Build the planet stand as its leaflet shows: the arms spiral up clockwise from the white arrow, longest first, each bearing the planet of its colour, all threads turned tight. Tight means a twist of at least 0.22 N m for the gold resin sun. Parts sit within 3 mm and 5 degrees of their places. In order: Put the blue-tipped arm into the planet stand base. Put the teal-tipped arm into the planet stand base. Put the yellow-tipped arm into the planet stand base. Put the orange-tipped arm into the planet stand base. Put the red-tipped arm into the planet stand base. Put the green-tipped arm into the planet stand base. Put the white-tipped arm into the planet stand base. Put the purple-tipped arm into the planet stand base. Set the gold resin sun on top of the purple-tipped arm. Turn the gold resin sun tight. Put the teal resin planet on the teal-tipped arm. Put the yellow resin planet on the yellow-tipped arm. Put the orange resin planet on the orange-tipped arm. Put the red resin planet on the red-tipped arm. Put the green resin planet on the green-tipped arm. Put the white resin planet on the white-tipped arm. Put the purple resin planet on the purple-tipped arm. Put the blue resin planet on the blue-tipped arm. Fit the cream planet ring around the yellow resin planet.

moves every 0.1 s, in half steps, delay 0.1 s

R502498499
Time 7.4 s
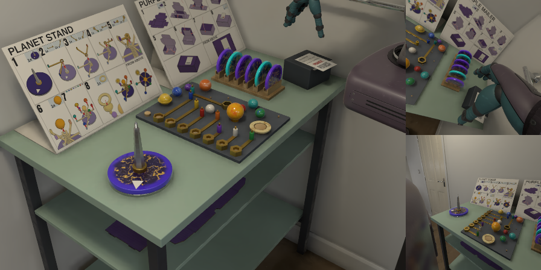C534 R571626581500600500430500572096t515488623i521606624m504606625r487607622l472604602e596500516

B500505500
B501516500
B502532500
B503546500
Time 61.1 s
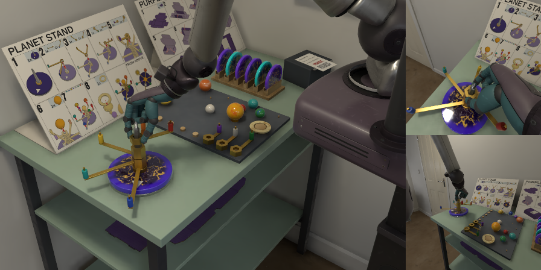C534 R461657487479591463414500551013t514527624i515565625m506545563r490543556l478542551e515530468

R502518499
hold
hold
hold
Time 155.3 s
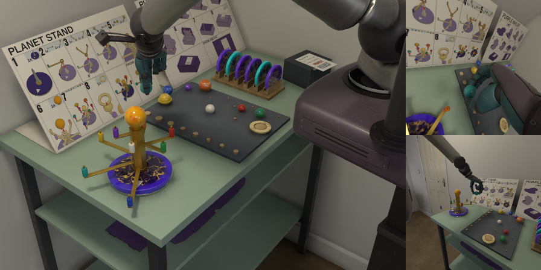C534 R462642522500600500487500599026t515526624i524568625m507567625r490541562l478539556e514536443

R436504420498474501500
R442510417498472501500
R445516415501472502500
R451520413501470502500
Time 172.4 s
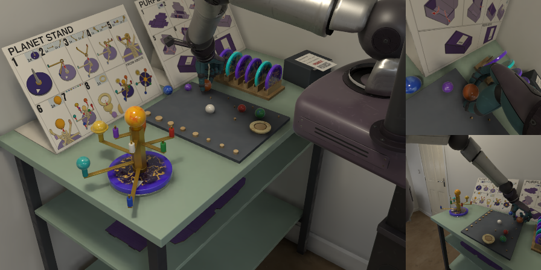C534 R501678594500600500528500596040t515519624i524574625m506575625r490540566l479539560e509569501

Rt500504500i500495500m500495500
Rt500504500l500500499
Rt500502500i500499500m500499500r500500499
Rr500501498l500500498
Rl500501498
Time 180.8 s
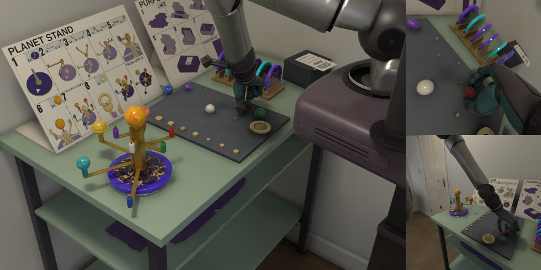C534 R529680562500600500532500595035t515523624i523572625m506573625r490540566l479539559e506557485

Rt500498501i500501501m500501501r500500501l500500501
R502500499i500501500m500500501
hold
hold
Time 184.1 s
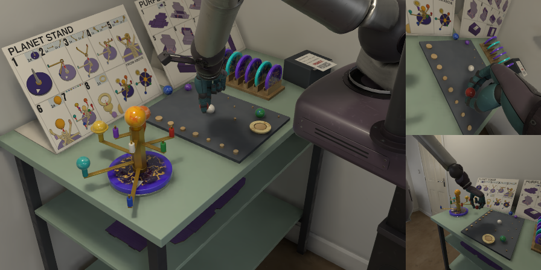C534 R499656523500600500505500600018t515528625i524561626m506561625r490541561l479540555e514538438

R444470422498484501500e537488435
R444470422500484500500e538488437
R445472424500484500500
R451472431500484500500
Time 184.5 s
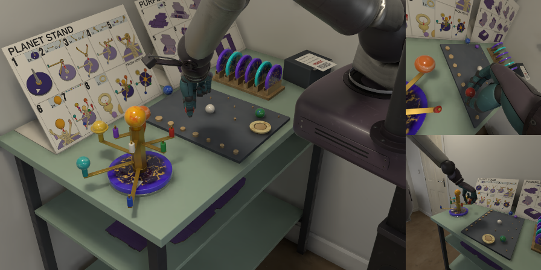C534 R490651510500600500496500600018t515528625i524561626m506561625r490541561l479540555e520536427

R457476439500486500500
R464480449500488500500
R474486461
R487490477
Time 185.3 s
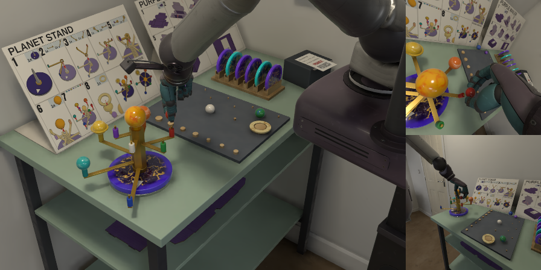C534 R480646497500600500487500599018t515528625i524561626m506561625r490541561l479540555e526534419

R503518501
R503526501
R503530501
R503526501
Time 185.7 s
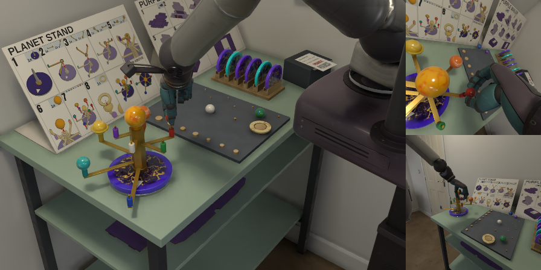C534 R480649497500600500487500599018t515528625i524561626m506561625r490541561l479540555e525536419

R504524500
R504520500
R503516501
R502512499
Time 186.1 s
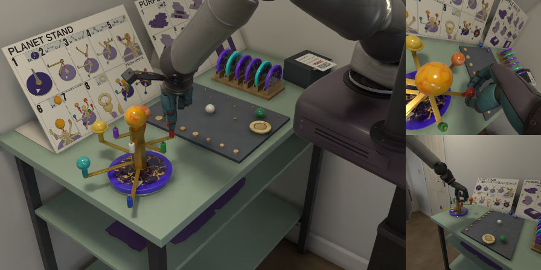C534 R481653497500600500487500599018t515528625i524561626m506561625r490541561l479540555e523538419

R502506499
hold
hold
Rt501503500i500498500m500499500
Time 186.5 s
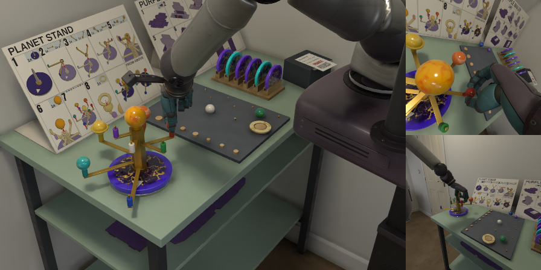C534 R481654497500600500487500599018t515528625i524561626m506561625r490541561l479540555e522540419

Rt500499500i500499500m500499500
R503498501499500503500t500498500i500502500m500502500
R503496501t500496500i500504500m500504500
R504478500t500490499i500513499m500512499r500500501l500500501
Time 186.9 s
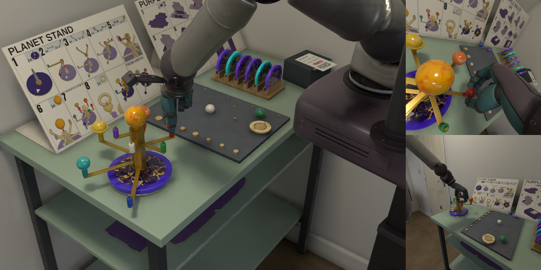C534 R480654497500600500487500599021t515526625i524563626m506562626r490541561l479540555e522540419

R510460506500500500500t500493500m500513500r500500502l500500502
R539464534502504499500m500509500r500499503
R572482565502508499500m500503500r500499503l500500502
R602510595500514500500
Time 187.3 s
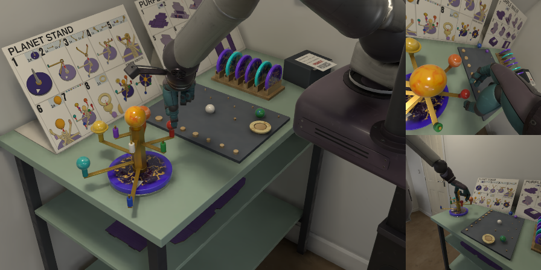C534 R483649500500600500487500599041t514519625i524575625m506575625r491541563l478540557e524536420

R617532608500516500500r500500502
R625544615500522500500i500499500l501499502
R629550615500526500500
R629552615500534500500l500499501
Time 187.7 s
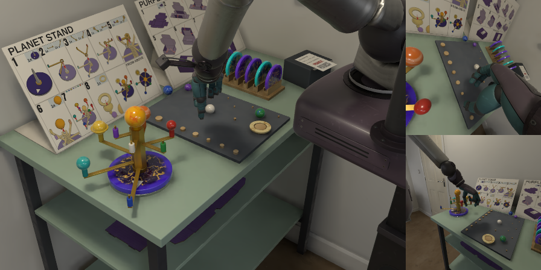C534 R501654517500600500497500600041t514519625i524575625m506575625r491540566l479540559e518535432

R629552615500540500500
R629554615500550500500
R629552615500556500500
R621550608500558500500
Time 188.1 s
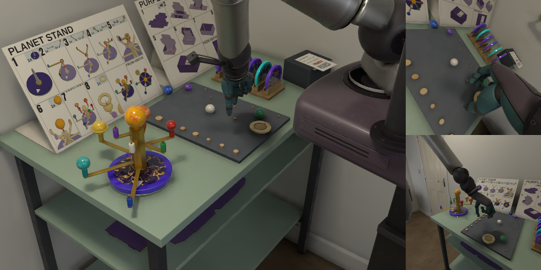C534 R520663535500600500519500598041t514519625i524574625m506575625r491540566l478539560e510540452

R612544597500554500500
R592536580500546500500
R573528562500536500500
R546518540500524500500
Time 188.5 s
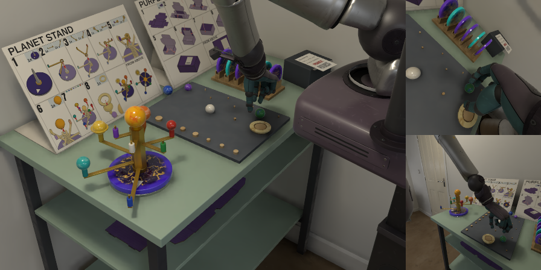C534 R537670550500600499546501589041t514519625i524574625m506575625r491540566l478539560e506548473

R526508521
hold
hold
hold
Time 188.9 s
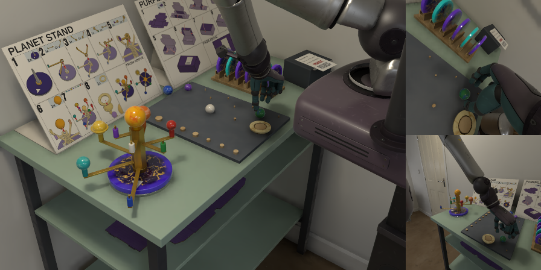C534 R541672554500600500553501585041t514519625i524574625m506575625r491540566l478539560e506550480

R503516501
R503534501
R504546500
R504544500
R503530501
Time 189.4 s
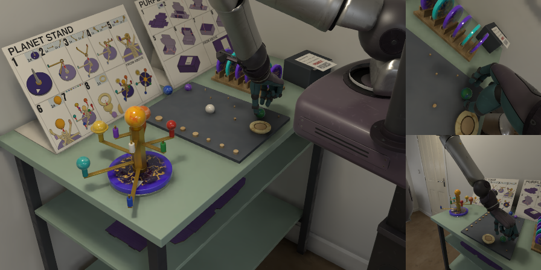C534 R541676554500600500553500585041t514519625i524574625m506575625r491540566l478539560e505554481

hold
R502506499
hold
hold
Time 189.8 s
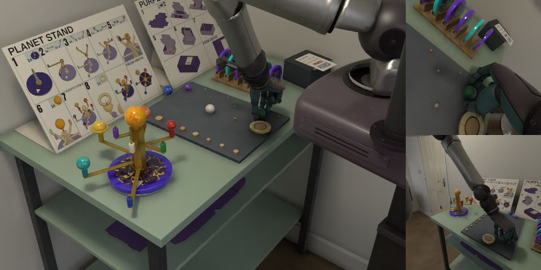C534 R541679554500600500553500585041t514519625i524574625m506575625r491540566l478539560e504558482

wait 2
Rt501507499i500495500m500494500
Rt501504499i500497500m500497500
Rt501504499i499499500m500499500r499500499l501500499
Rt500503500i500496500m500496500r499500500l501500500
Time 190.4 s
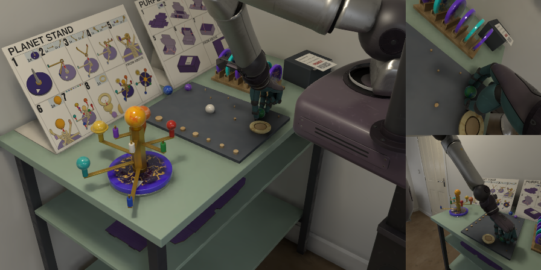C534 R541680554500600500553500585033t515523624i524571625m506571625r491540566l478539560e504558482

hold
Rr500500501
Rt500503500i500496500m500495500
Rt500504500i500496500
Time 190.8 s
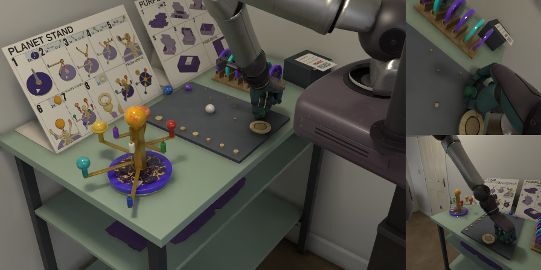C534 R541679554500600500553500585027t515525624i524567625m506567625r490540566l479539560e504558482

Rt500499500i500498500m500499500
Rt500502500i499500500r500500499l500500499
Rt500502499r500500498l500500498
R503496501t500505499i499499499m500498499r500500497
R503492501l500501498
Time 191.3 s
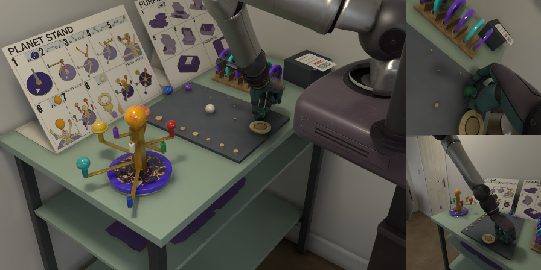C534 R541679554500600500553500585025t515526624i523567626m506566625r490540565l479539559e504558482

R503484501t500503500i500497500r500501498
R502476499m500498500
R496462491500498500500
R488450479500496500500i500498499
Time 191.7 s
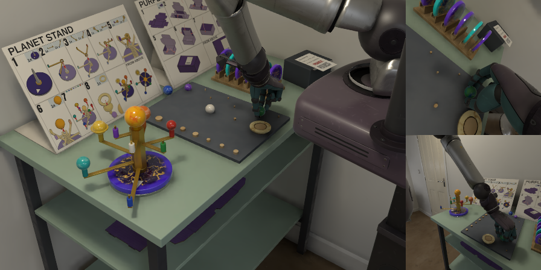C534 R541677554500600500553500585024t515526625i524566626m506565625r490541562l478540557e505556481

R472446460500492500500
R458450445500490500500
R447456432500488500500
R440462427500486500500
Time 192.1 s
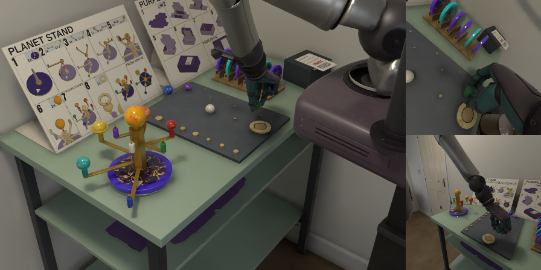C534 R536669548500600500549500587024t515526625i524566625m506565625r490541562l478540557e506549473

R439464425500486500500
R438466423500486500500
R441468424500486500500e521476396
R438470423500486500500e526478403
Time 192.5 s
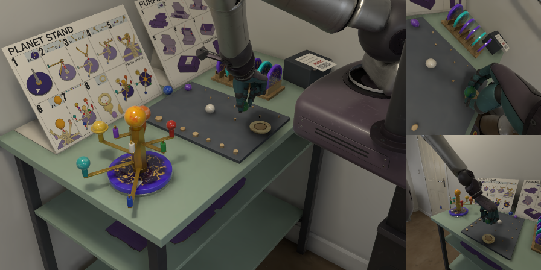C534 R526663536500600500543500590024t515526625i524566625m506565625r490541562l478540557e507545456

R440470422500484500500e531480405
R438470423500484500500
R438470423500486500500
R438472423500486500500
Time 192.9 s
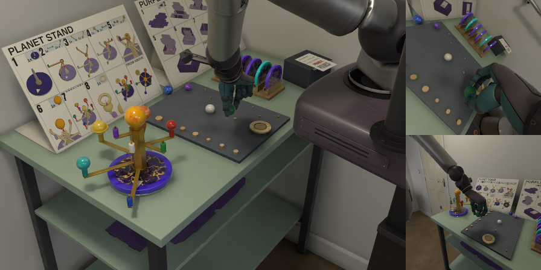C534 R516659524500600500535500594024t515526625i524566625m506565625r490541562l478540557e511542440

R438472423500486500500
R437472422498484501500
R438470423498484501500
R437472422499484503500
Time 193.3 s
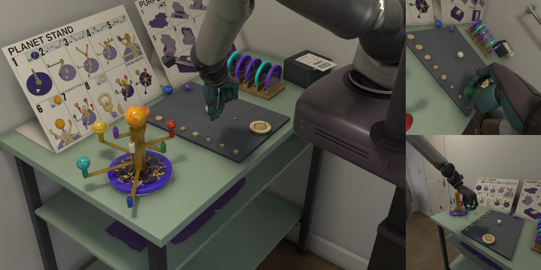C534 R506654512500600500527500596024t515526625i524566625m506565625r490541562l478540557e518540426

R438472423501486502500
R438472423500486500500
R437470422500486500500
R438470423500484500500
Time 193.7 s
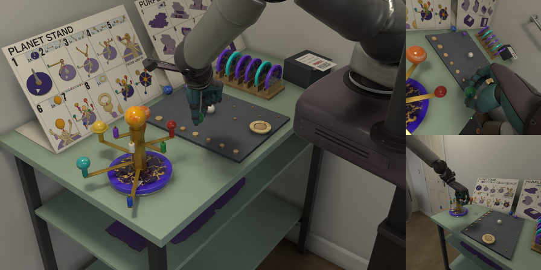C534 R496650499500600500520500598024t515526625i524566625m506565625r490541562l478540557e525538416

R438470423500484500500
R439472425500486500500
R443474428500486500500
R448476434500488500500
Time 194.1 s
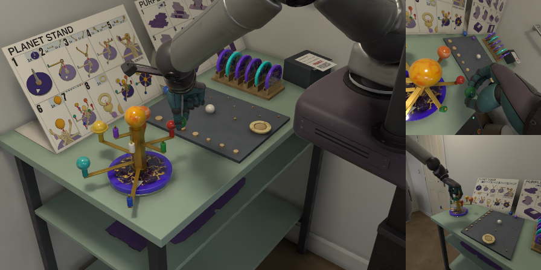C534 R485646487500600500512500599024t515526625i524566625m506565625r490541562l478540557e531537410

R455480444500488500500
R464482453
R476488469498494501500
hold
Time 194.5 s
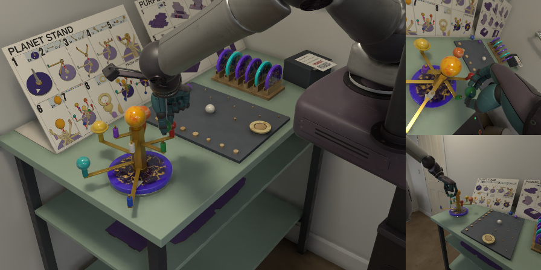C534 R478642478500600501506499600024t515526625i524566625m506565625r490541562l478540557e534537406

hold
hold
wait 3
R503508501
R503518501
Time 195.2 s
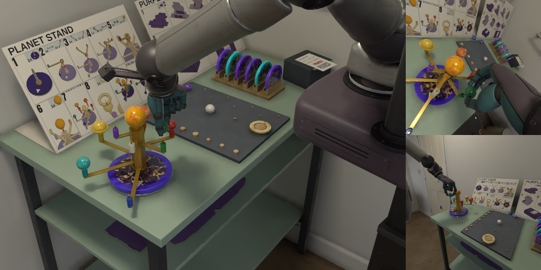C534 R477642477500600500505500600024t515526625i524566625m506565625r490541562l478540557e535537406

R504526500
R503528501
R504526500
R503524501
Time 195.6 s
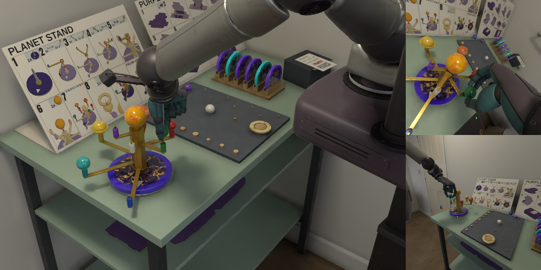C534 R477645477500600500505500600024t515526625i524566625m506565625r490541562l478540557e533539406

R503520501
R503516501
R503510501
hold
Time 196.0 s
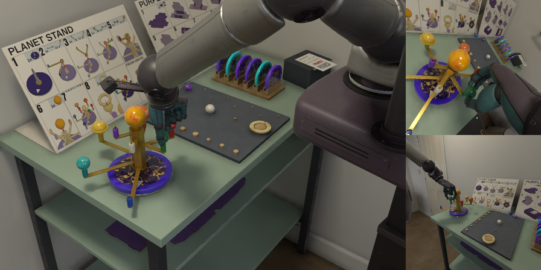C534 R477649477500600500505500600024t515526625i524566625m506565625r490541562l478540557e532541406

hold
hold
Rt500502500i500499500m500499500
Rt500499500i500499500m500499500
Rt500498500i500502500m500502500
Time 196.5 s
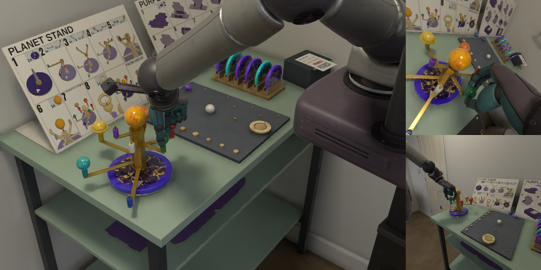C534 R477650477500600500505500600024t515526625i524566625m506565625r490541562l478540557e532542406

R502496499501500502500t500496500i500504500m500505500
R503478501t500493500i500509500m500510500r500500501l500500501
R504458507500498500500t500495500i500507500r500500502
R516444541500490500500m500505500
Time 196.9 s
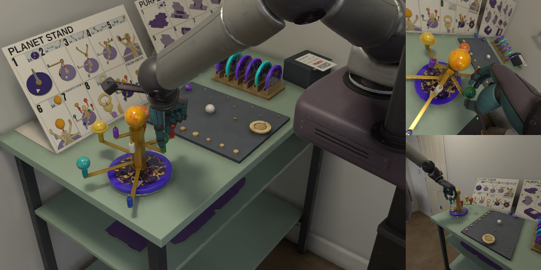C534 R477648477499600500505500600036t515520625i524572625m506572626r490541563l478540557e532542405

R528444580500480500500r500500502l500500501
R543458621500470500500
R551474646500462500500
R555498658500460500500r500499501
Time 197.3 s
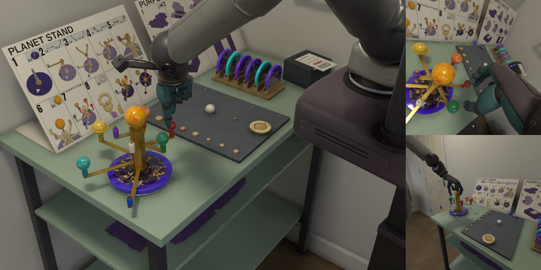C534 R481641489500600500494500600041t515519625i524574625m506575626r490541565l478540559e533533411

R556518660500458500500l501499501
R555540658500460500500
R555556654501460502500
R553572650501462502500
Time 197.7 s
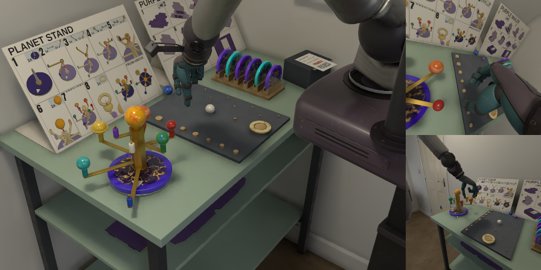C534 R489644515501600499472501596041t515519625i524574625m506575626r490540566l479539559e525524434

R552580644501462502500e452532708
R550588640501464502500e465550706
R549590636501464502500e482564700
R546588627499468503500e497570686
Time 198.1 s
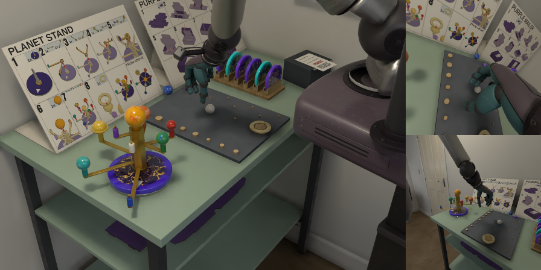C534 R497656538501600500453500588041t515519625i524574625m506575626r490540566l479539559e517527467

R543580617499470503500
R537566595499476503500
R530552575501480502500
R520532546
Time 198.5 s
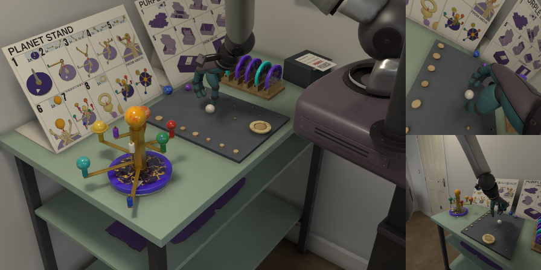C534 R503669556500600500439500579041t515519625i524574625m506575626r490540566l479539559e517538494

R511516523500494500500
hold
hold
hold
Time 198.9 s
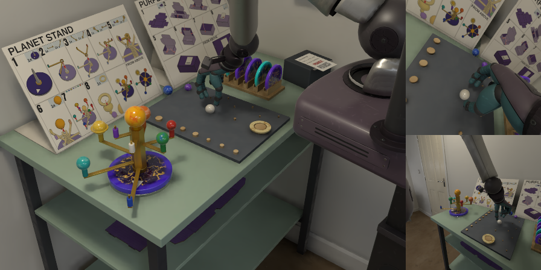C534 R505672560500600500436500577041t515519625i524574625m506575626r490540566l479539559e519542502

R503500501
R503502501t500503499m500499499
R503516501t500502500i500499500m500499500
R504532500t500501500
R504544500
R502544499
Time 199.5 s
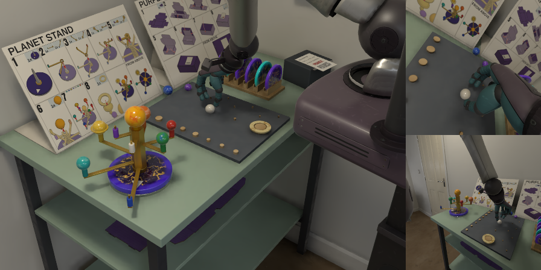C534 R505674560500600500436500577038t515521624i524574625m506574625r490540566l479539559e518544502

R502532499
hold
hold
hold
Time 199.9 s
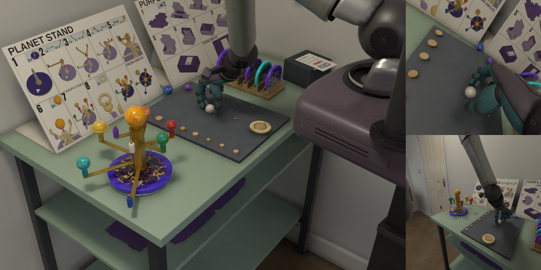C534 R505680560500600500436500577038t515520625i524573625m506574626r490540566l479539559e516549503

hold
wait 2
Rt500511500i500489500m500488500
Rt500503499i500499500m500498499r500500499l500500499
Rt500504500i500497500m500496500r500501500l500500501
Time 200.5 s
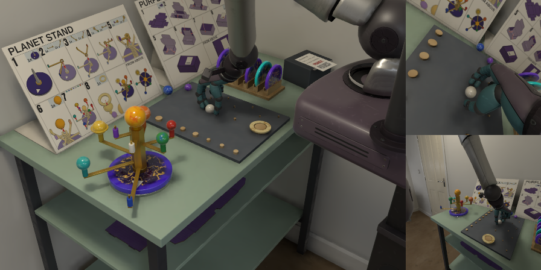C534 R505680560500600500436500577034t515522625i524571625m506572626r490540566l479539559e516549503

Rt500504500i500495500m500495500l500500501
Rt500503500i500495500m500495500l500500501
Rt500505500i500495500m500495500
Rt500503499i499499499m500499499l500500499
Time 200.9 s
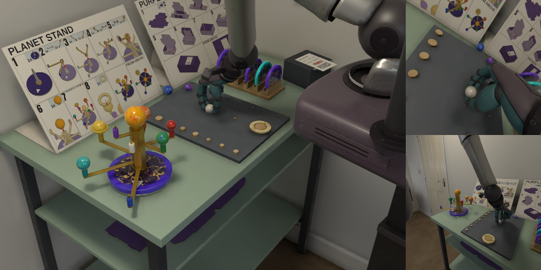C534 R505680560500600500436500577023t515527625i524565626m506565626r490541566l479539560e516549503

Rr500500498l500500498
R502496499m500499499r500500497
R502492499l501501498
R502486499i500498500r500500498
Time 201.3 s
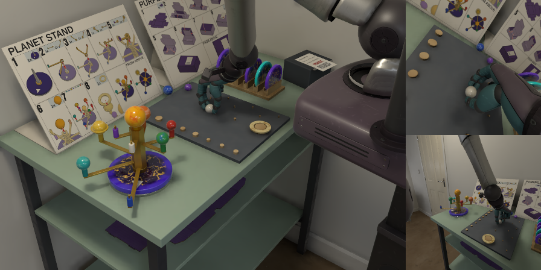C534 R505680560500600500436500577023t515528624i523566625m506565625r490541564l478539558e516549503

R503480501
R503464501
R503444501
R504424498e531430487
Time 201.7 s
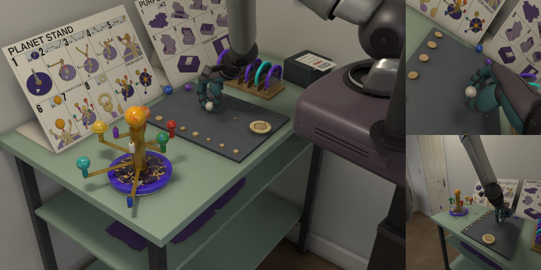C534 R505677560500600500436500577022t515528624i524566625m506565625r490541563l479540557e517547503

R502406499e540416483
R501398497
R500392496
R502392495
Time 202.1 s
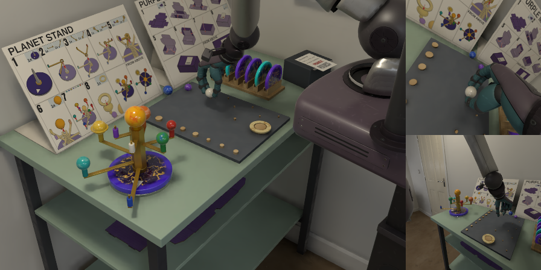C534 R505664560500600500436500577022t515528624i524565625m506565625r490541563l479540557e523534500

R499392494
R499392494
R498392492
R497394484500506500500
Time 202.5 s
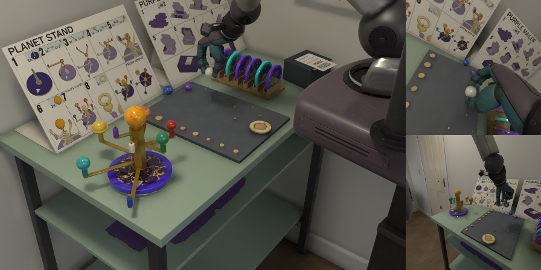C534 R504647559500600500436500577022t515528624i524565625m506565625r490541563l479540557e535519497

R488400470500514500500
R480410454500524500500
R471424436500536500500
R466440425500544500500
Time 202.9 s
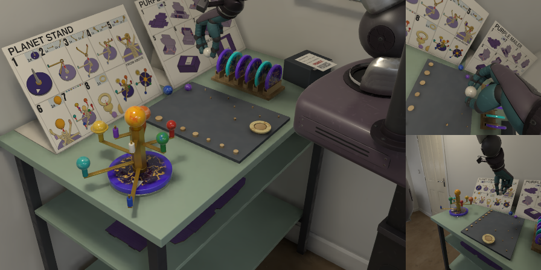C534 R503631556500600500441500581022t515528624i524565625m506565625r490541563l479540557e547508491

R460454417500548500500e471490376
R459466415500550500500e471498385
R460474417500552500500
R461480419500552500500
